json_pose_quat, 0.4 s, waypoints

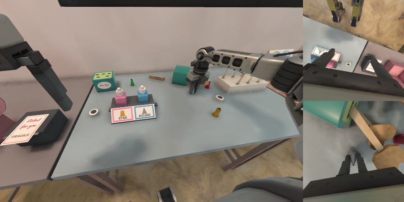R 521 -394 17, 0 0 -100, 6 -100 0, 20. L 290 150 255, 0 0 -100, 0 100 0, 110. Base. Head -16 42. Camera 120 -23 379, 71 -20 -67, -27 -96 0
{"right": {"position": [0.521, -0.394, 0.017], "rotation": [0.001, -1.000, -0.028, 0.002], "gripper": 0.020}, "left": {"position": [0.290, 0.150, 0.255], "rotation": [0.000, 0.000, 1.000, 0.000], "gripper": 0.110}, "base": [0.000, 0.000, 0.000], "head": [-0.278, 0.735]}

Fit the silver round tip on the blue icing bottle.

{"right": {"position": [0.518, -0.363, 0.056], "gripper": 0.017}}
